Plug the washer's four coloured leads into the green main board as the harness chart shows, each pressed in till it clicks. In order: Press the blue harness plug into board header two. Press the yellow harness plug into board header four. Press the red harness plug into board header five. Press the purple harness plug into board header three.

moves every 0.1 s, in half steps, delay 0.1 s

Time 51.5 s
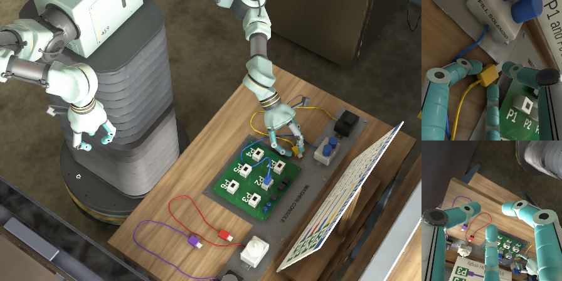C558 R416854476500600500558499582033t500475647i521512647m479512647e348784492 L553920509547568444544427448033t500524646i522490647m478489647e518873612

L501496504
L504496505i500496500
L506496504
L506496504i501497501
hold
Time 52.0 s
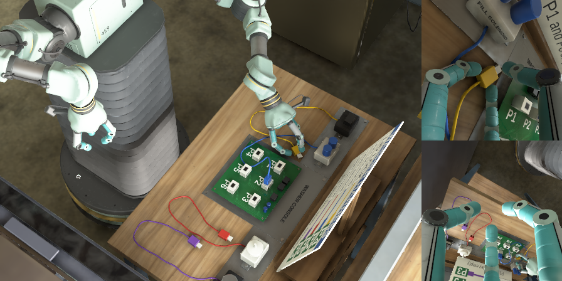C558 R416854476500600500558499582033t500475647i521512647m479512647e348784492 L553920509547568444545427448034t500525646i520487646m478487646e518873612

L503498503
Li502499501
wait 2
L499498503499510498500i502499501
L500496500499520498500m500500501
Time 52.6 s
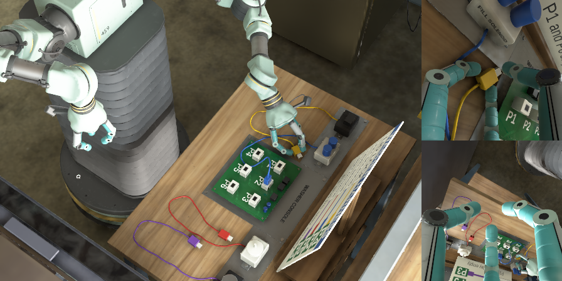C558 R416854476500600500558499582033t500475647i521512647m479512647e348784492 L554920509547568444545427448034t500525646i521487646m478486646e518873612

L500496500499528498500i502499501
L500498500500530500500m500500501
L500500500500532500500
L498500501500530500500
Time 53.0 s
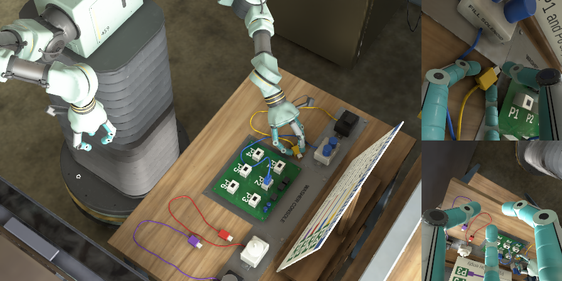C558 R416854476500600500558500582033t500475647i521512647m479512647e348784492 L554920508540568439537427443034t500525646i522487647m479487647e519872614

L499500503500522500500i501499500
L499500503
hold
Lm499498500
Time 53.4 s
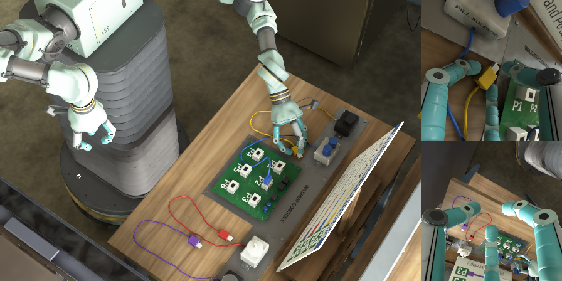C558 R416854476500600500558500582033t500475647i521512647m479512647e348784492 L553920508531568434528427438034t500525646i522488647m479488647e519872616

hold
Lt500497500i497501500m504502500
Lt500489500i490505500m510505500
L499500503i490505500m509505500
Lt500496500i495502500m502501500
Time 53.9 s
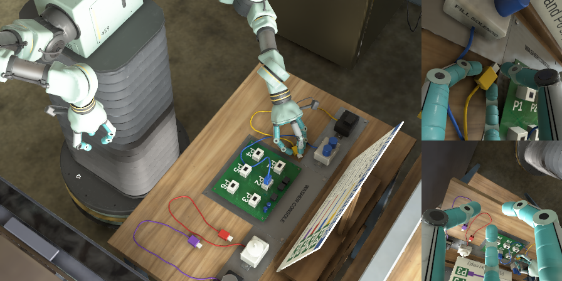C558 R416854476500600500558499582033t500475647i521512647m479512647e348784492 L553920508531568434528427438026t500521646i519489647m482490647e519872616

Lm504501498
Lt500495497i489505494m512505494
Lt500486493i479510488m522511487
Lt500480488i470515479m531516478
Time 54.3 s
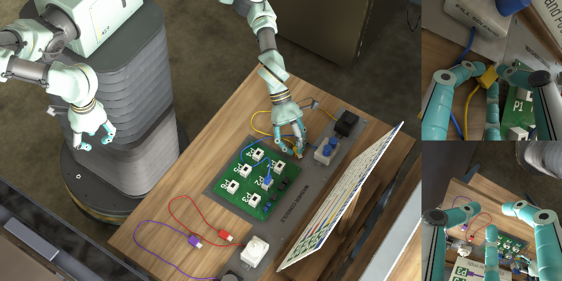C558 R416854476500600500558500582033t500475647i521512647m479512647e348784492 L553920508531568434528427438019t500515646i517492647m483492647e519872615

Lt500484490i469514479m531514478
Lt500489493i469512479m532512478
Lt500490494
L497498503
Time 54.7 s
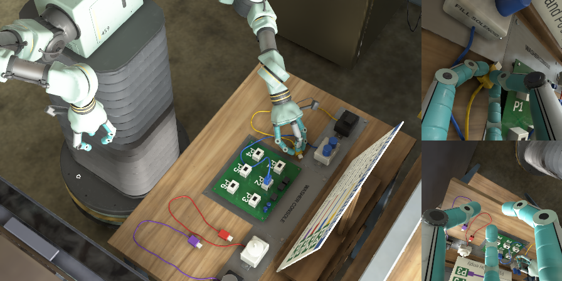C558 R416854476500600500558499582033t500475647i521512647m479512647e348784492 L553920508531568434528427438009t500505641i516496646m485497646e519872615

Lt500491495
Li469511479
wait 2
L497478503500502496500
L497460503503506492500i468510479m532511478
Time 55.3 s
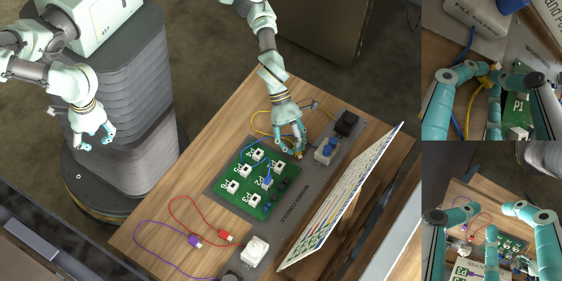C558 R416854476500600500558499582033t500475647i521512647m479512647e348784492 L553920508531568434528427438009t500505641i516496646m485497646e519872616

L492440501512520476500
L487436501524536461500
L480436499535550446500
L478440500541556439500t500492495i468510478m533511477
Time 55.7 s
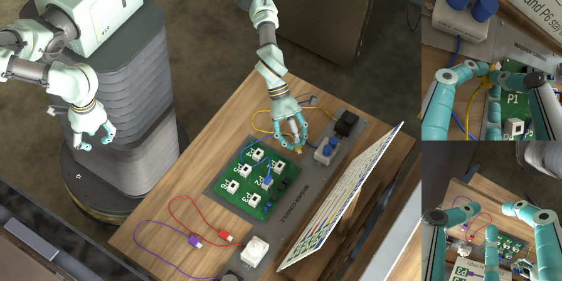C558 R416854476500600500558500582033t500475647i521512647m479512647e348784492 L552912508533569435509430429009t500505641i516496646m485497646e521866616

L473444497545560438500
L470448499546564437500e497410469
L465452498548566436500e491410465
L465458498550568436500
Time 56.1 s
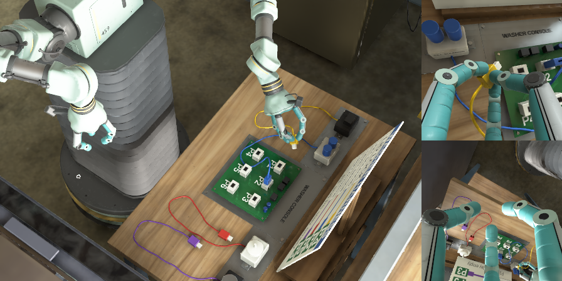C558 R416854476500600500558499582033t500475647i521512647m479512647e348784492 L548903507537572441459456420009t500505641i516496646m485497646e522852612

L461462498552568439500t500492496i467509478m534510477
L461468498552568441500
L455472496553570443500
L454476496553570443500
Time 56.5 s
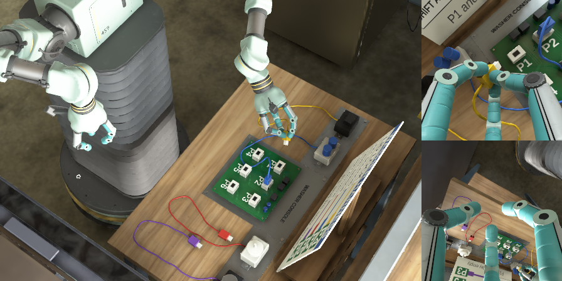C558 R416854476500600500558500582033t500475647i521512647m479512647e348784492 L542897506541575448422500438009t500505641i516495646m485496646e519837607

L451482495555570447500
L449488496555568449500
L447498495556568451500t500494496i466510477m535510476
L447506495555568453500
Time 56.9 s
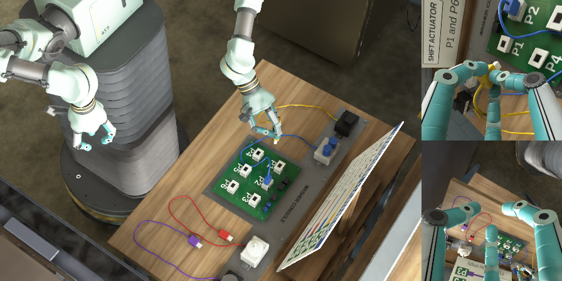C558 R416854476500600500558500582033t500475647i521512647m479512647e348784492 L534895505545577454411541480009t500505641i516495646m485496646e513826599

L448516494554564458500
L453526495550560462500t500489493i469513479m532513478
L461536498542550469500
L470542499534540476500
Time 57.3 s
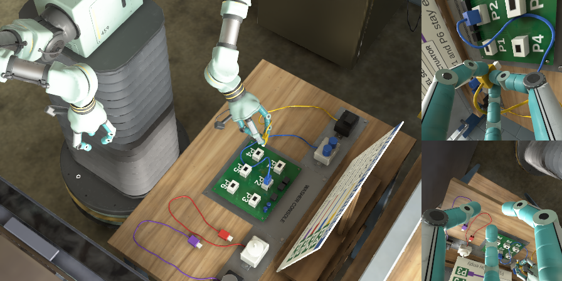C558 R416854476500600500558500582033t500475647i521512647m479512647e348784492 L525898504549578461425561527009t500505641i516496646m485497646e505819590

L481542501520524486500
L490536502
L497526503
L499514503
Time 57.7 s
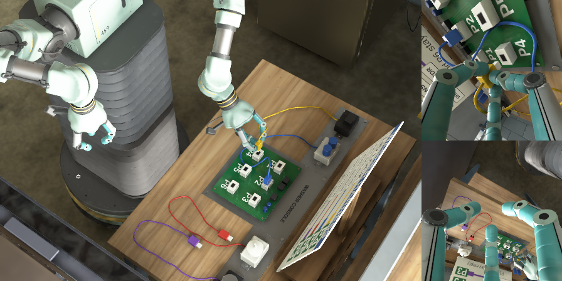C558 R416854476500600500558499582033t500475647i521512647m479512647e348784492 L522905503550578463436562545009t500505641i516496646m485497646e502821585

L499506503
hold
hold
L500498504
hold
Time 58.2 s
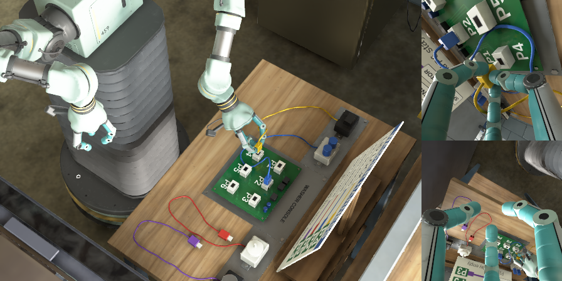C558 R416854476500600500558499582033t500475647i521512647m479512647e348784492 L522907503550578463436562545009t500505641i516496646m485497646e502822584

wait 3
L500496504
hold
hold
L500498504
L501500504
L501502504
L501504504
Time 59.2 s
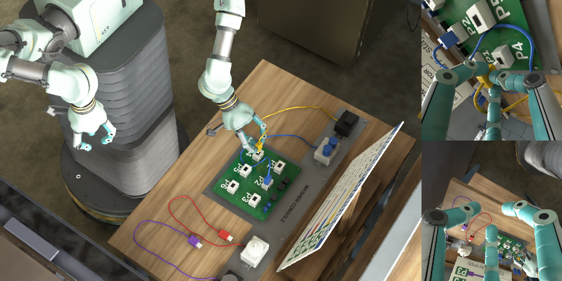C558 R416854476500600500558499582033t500475647i521512647m479512647e348784492 L522907504550578463436562545009t500505641i516496646m485497646e502822585

L499504503
L499506503
L499506503
L499506503
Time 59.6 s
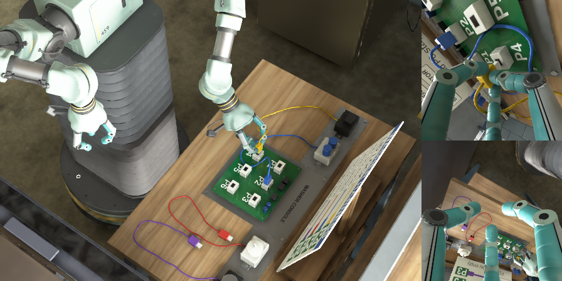C558 R416854476500600500558499582033t500475647i521512647m479512647e348784492 L523908504550578463435562545009t500505641i516496646m485497646e502823584

L499506503
L500508504
L500508504
hold
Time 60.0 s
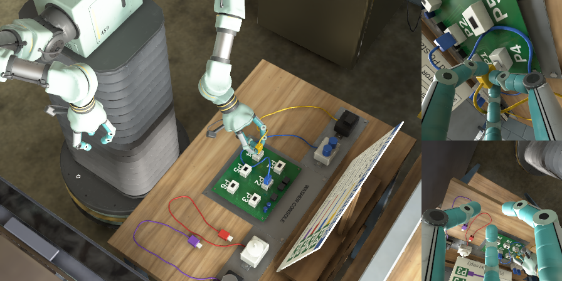C558 R416854476500600500558499582033t500475647i521512647m479512647e348784492 L523909504550578463436562544009t500504641i516496646m485496646e502824584

hold
L500504504
L500500504
L499496503
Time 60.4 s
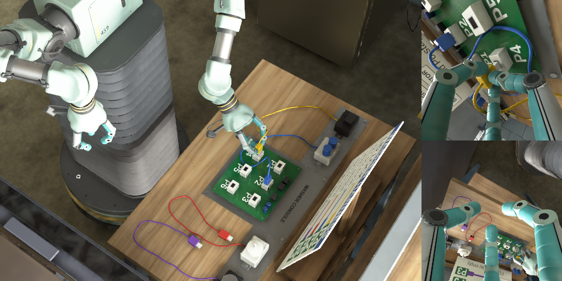C558 R416854476500600500558499582033t500475647i521512647m479512647e348784492 L522909504550578463436563544009t500504640i516496646m485496646e502824584

L499492503
L499490503
hold
hold
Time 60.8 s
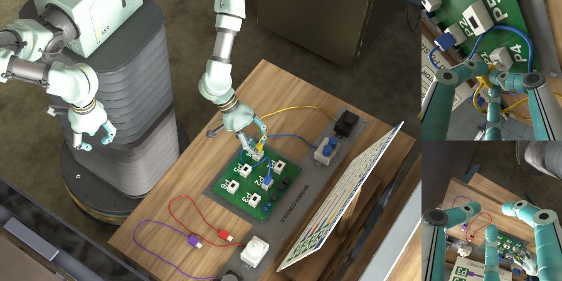C558 R416854476500600500558500582033t500475647i521512647m479512647e348784492 L522909504550578463436562545009t500504641i516496646m485497646e502823584

L497496503
L499500503
L499502503
L499504503
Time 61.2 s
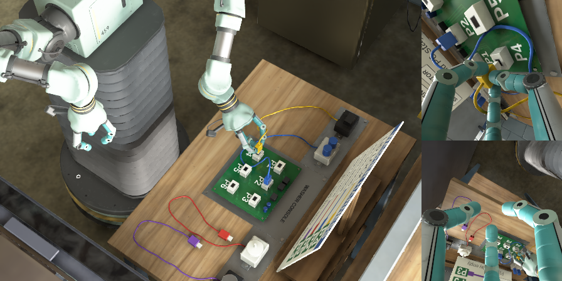C558 R416854476500600500558500582033t500475647i521512647m479512647e348784492 L522908504550578463436562545009t500504641i516496646m485497646e502823584

L499506503
L499506503
L500506504
L500504504
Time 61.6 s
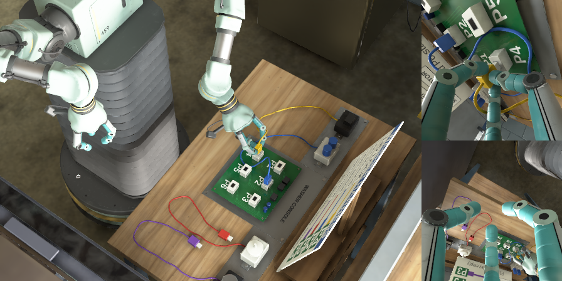C558 R416854476500600500558499582033t500475647i521512647m479512647e348784492 L522910503550578463436562545009t500504641i516496646m485497646e502824584

hold
hold
L501510504
L500516504
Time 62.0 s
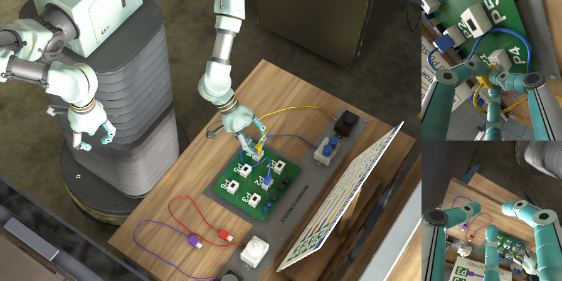C558 R416854476500600500558499582033t500475647i521512647m479512647e348784492 L522910504550578463436562545009t500504641i516496646m485497646e502824584

L500522504
L499522503
L499524503
L501526502
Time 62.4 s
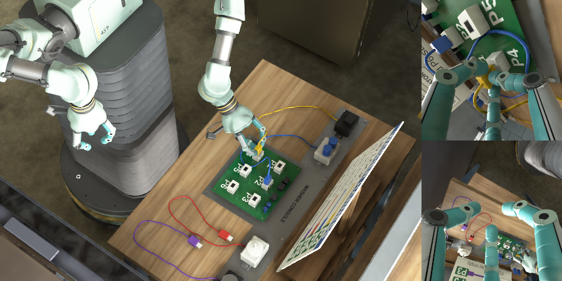C558 R416854476500600500558500582033t500475647i521512647m479512647e348784492 L522911504550578462436563544008t500504640i516495646m485496646e502826583

hold
hold
L500508504
L500502504
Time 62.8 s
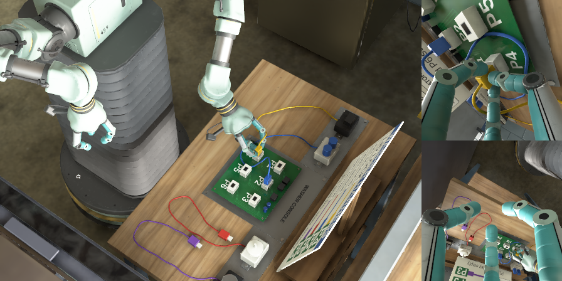C558 R416854476500600500558500582033t500475647i521512647m479512647e348784492 L522913504551578462436563544008t500503640i516495646m485495646e502827583

L500500504
L500500504
hold
hold
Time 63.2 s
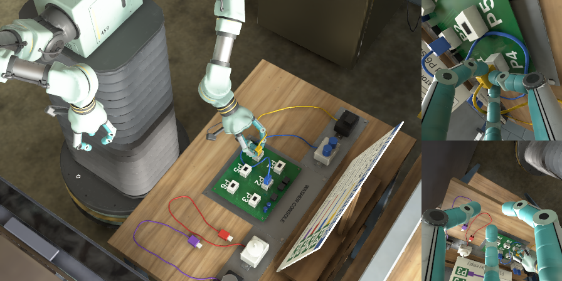C558 R416854476500600500558500582033t500475647i521512647m479512647e348784492 L522912504550578463436562544008t500504640i516496646m485496646e502826583

Lt500492495i472512482m528512481
L500500504t500503501i485505492m515505491
L500498504t500516505i500496499m499496499
Lt500520506i506493501m493492501
Lt500518505i506492501m493491501
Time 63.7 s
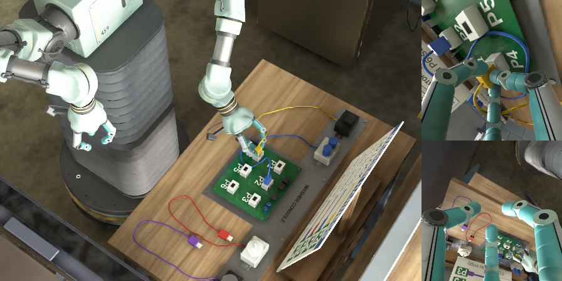C558 R416854476500600500558500582033t500475647i521512647m479512647e348784492 L522912503550578463436562545013t500509642i517495646m484496646e502826583

L500492504t500508502i505492501m494492501
L496478506i502497500
L493462509i500499500m498497500
L489442517i499501500
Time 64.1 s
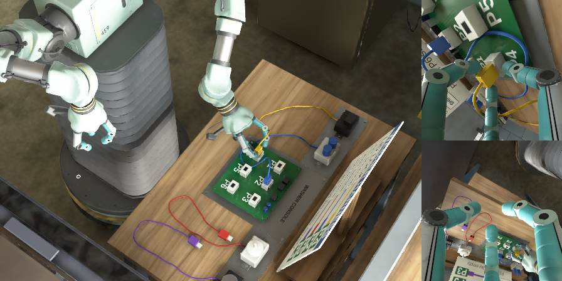C558 R416854476500600500558500582033t500475647i521512647m479512647e348784492 L522912504550578463436562545036t500525647i523487647m477486647e502825584

L489426528
L491408544
L496396562m501501500
L507394585m501502500
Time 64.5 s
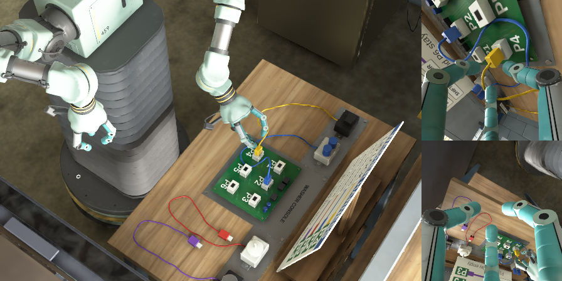C558 R416854476500600500558499582033t500475647i521512647m479512647e348784492 L521901507550578463436562545037t500526647i522487647m477485647e502816588

L514400604m502502500
L525414621
L533428629
L540446631e531466632
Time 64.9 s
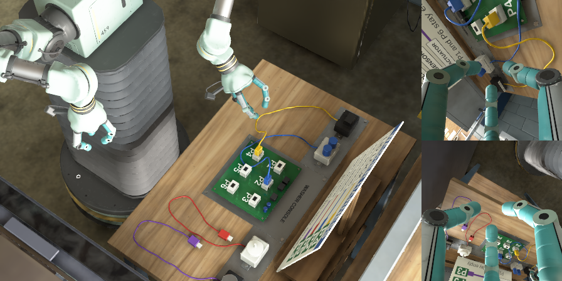C558 R416854476500600500558499582033t500475647i521512647m479512647e348784492 L522884523550578462436562544035t500526647i522487647m478487647e505801604

L543460627e534488633
L541474617e536508626
L539482607e535522617
L534490594e526524601
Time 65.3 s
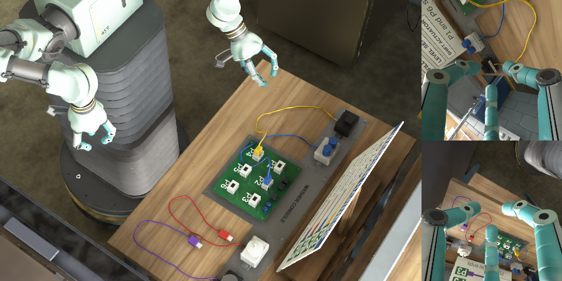C558 R416854476500600500558499582033t500475647i521512647m479512647e348784492 L529876544550578462436562544035t500526647i522487647m479487647e511797627

L531494580e518522585
L525496565e514524570
L520498552e515530556
L513498534e514526535
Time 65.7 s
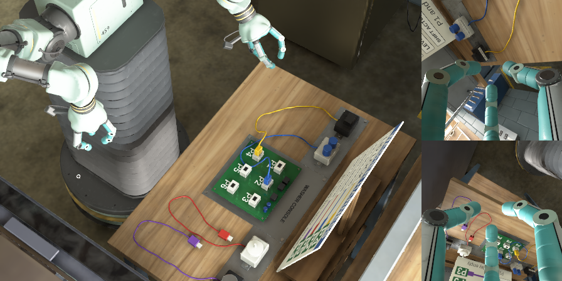C558 R416854476500600500558499582033t500475647i521512647m479512647e348785492 L534875557550578463436562545035t500526647i522487647m479487647e514800644

Le508516516
L500498506
hold
hold
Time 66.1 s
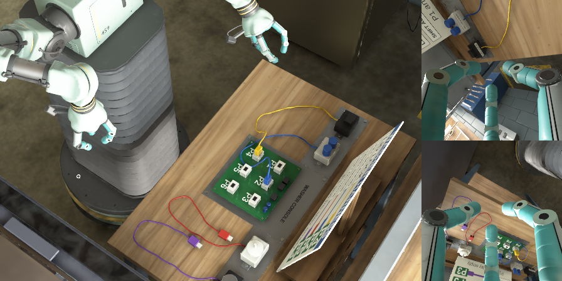C558 R416854476500600500558500582033t500475647i521512647m479512647e348784492 L537875562550578463436562545035t500526647i522487647m479487647e516803649

hold
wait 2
R496496500499500498500
R492496495499502496500
R485494489500504494500
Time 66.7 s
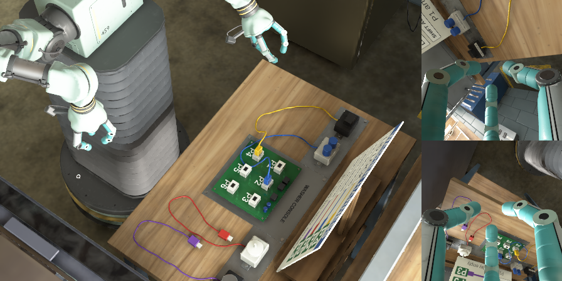C558 R416854476500600500558500582033t500475647i521512647m479512647e348784492 L537875562550578463436562545035t500526647i522487647m479487647e516803649

R477494485499506492500
R471492479500506489500
R465494475499508485500e454522503
R461496472500508483500e445530502
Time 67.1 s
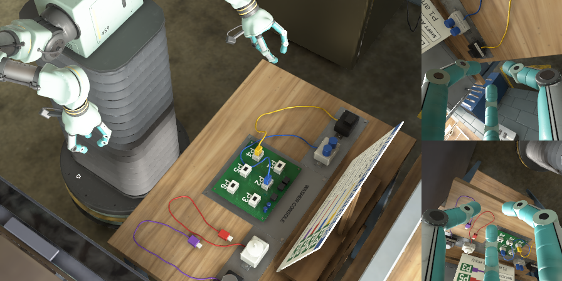C558 R413854473505600500560497580033t500475647i521512647m479512647e342787492 L537875562550578463436562545035t500526647i522487647m479487647e516803649

R458500469501508480500e439536502
R458504469503508480500
R457510467502508478500
R461516470503506475500
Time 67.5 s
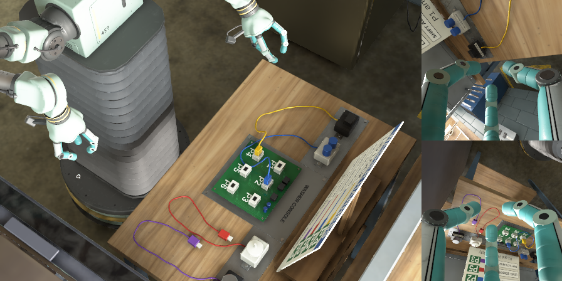C558 R407854468516599500563490577033t500475647i521512647m479512647e331793493 L537875562550578463436562545035t500526647i522487647m479487647e516803649

R466522472503504475500
R475528475504502473500
R485532478504500473500e456588485
R497536482504498473500e464596479
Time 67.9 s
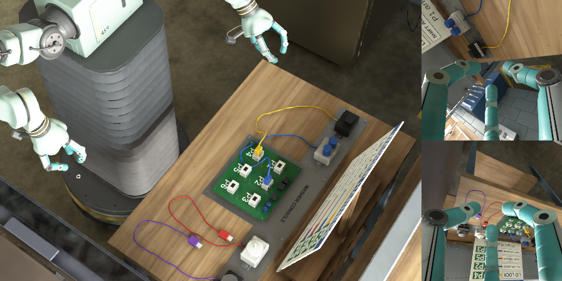C558 R401857462531595502563478575033t500475647i521512647m479512647e320806492 L536875562550578463436562545035t500526647i522487647m479487647e516803649

R510538488504494473500e477596474
R524540491503490475500e487596471
R537538496503486475500e502596465
R550536502501484476500e516596459
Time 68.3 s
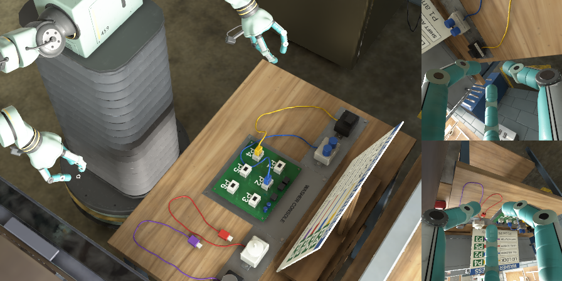C558 R403864459546589506556466576033t500475647i521512647m479512647e314822489 L537875562550578463436562545035t500526647i522487647m479487647e516803649

R562530506500480477500e527590458
R571522511498478479500e538580455
R577516515495478481500e547566454
R580508518494478483500e554558458
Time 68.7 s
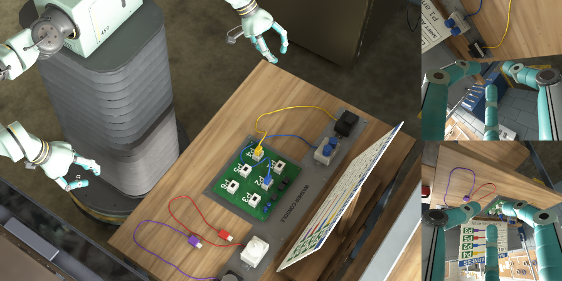C558 R413870459557582512542459581033t500475647i521512647m479512647e317837482 L537875562550578463436562545035t500526647i522487647m479487647e516803649

R581502522492476484500e559546458
R580496525491476487500e562538461
R578490526489476487500e563524463 Le500498496
R572486526489478489500e560516466
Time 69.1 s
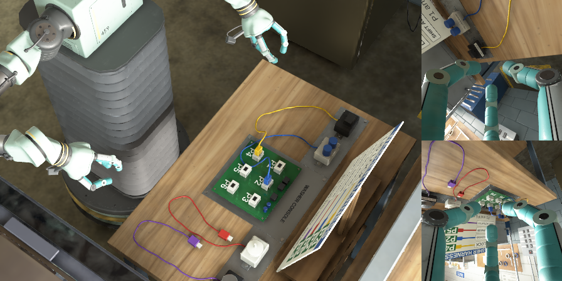C558 R427871462562577517527459587033t500475647i521512647m479512647e326845475 L537875562550578463436562545035t500526647i522487647m479487647e516803649

R566484526488480490500e558508471
R559482526488482492500e555502475 Le500500496
R550484524489484494500e547500478
R540484521490486495500e541496484 Le499502496
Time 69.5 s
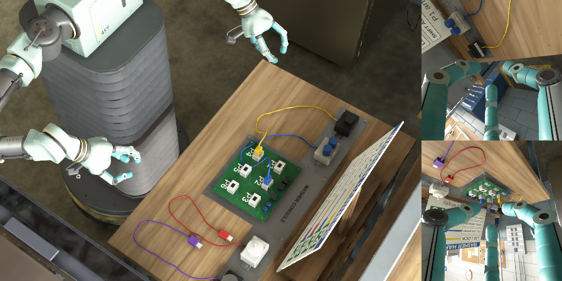C558 R439869466564574520514464592033t500475647i521512647m479512647e336847471 L537875562550578463436562545035t500526647i522487647m479487647e516803649

R532486516492490497500e534494489
R524488512493492498500
R514490509
R507494508497498499500
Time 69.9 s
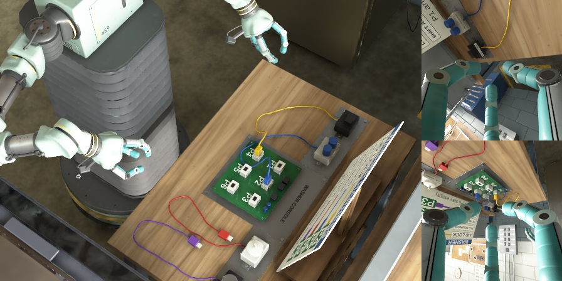C558 R444867469564574521507468594033t500475647i521512647m479512647e341846469 L537876562550578463435562545035t500526647i522487647m479487647e515803649

hold
hold
R499496503
hold
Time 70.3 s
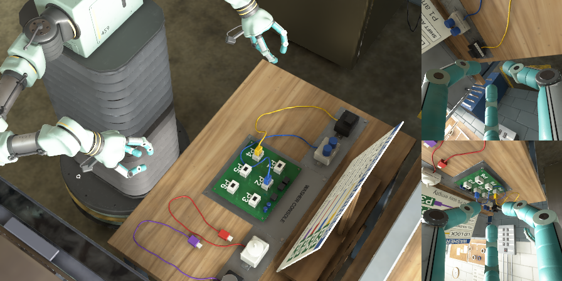C558 R446867469564574521505469595033t500475647i521512647m479512647e342846468 L537875562550578463436562545035t500526647i522487647m479487647e515803649

hold
R503500501
R511508496496498500500
R525524488489496500500
R542540482482494503500e540502487 Le500502496
R557556476474492504500e554498484 Le503508497
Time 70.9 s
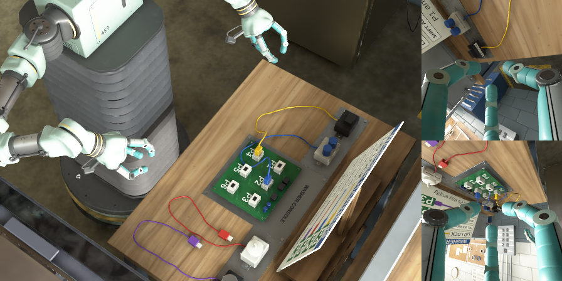C558 R447868468564574520504471596033t500475647i521512647m479512647e343846468 L537875562550578463436562545035t500526647i522487647m479487647e515803649

R569568469465488505500e569496484
R579580465457484506500e580498484
R584590463450480509500e588498483
R586594462443474509500e596492487 Le501500497
